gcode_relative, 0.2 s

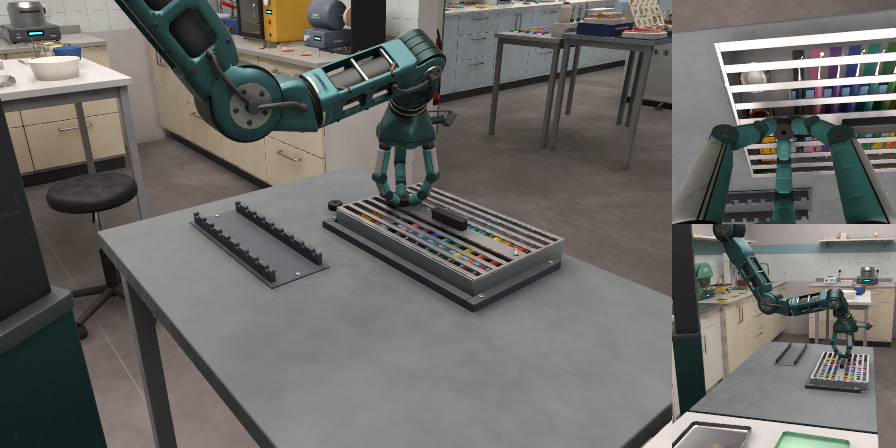R 494 -235 53, 0 1 -100, -90 -44 0, 19, tips 0 -19 152, 16 9 152, -14 8 151. Base. Camera -347 -496 402, 83 38 -42, 41 -91 -2

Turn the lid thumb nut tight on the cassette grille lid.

G91 G1 X0.1 Y-0.5 Z0.5 A-0.2 B-0.3 C-6.3 S4.1
